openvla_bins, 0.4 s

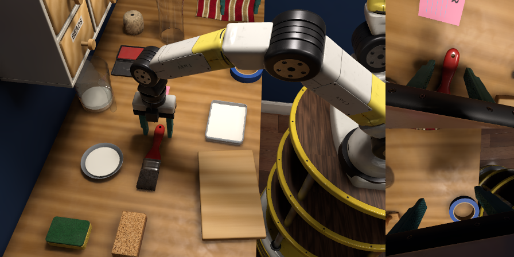R 155 -397 1208, 0 60 80, 100 -3 2, 100. L -103 8 1075, 0 60 80, 99 11 -8, 61. Camera 894, 0 -60 -80

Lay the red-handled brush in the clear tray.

128 128 128 128 128 128 232 128 135 137 128 128 128 141
